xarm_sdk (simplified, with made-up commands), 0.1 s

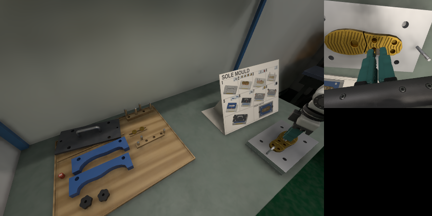R 470 -465 96, 0 0 -100, -16 99 0, 10. Base. Head -35 42. Camera 511 147 540, 61 -42 -67, -57 -82 0
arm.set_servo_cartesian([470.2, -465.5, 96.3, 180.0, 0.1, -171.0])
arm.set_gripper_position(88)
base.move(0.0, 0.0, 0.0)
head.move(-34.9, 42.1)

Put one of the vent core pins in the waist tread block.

arm.set_servo_cartesian([465.1, -471.8, 84.3, 180.3, -0.2, -171.3])
arm.set_gripper_position(3)
head.move(-34.8, 42.1)
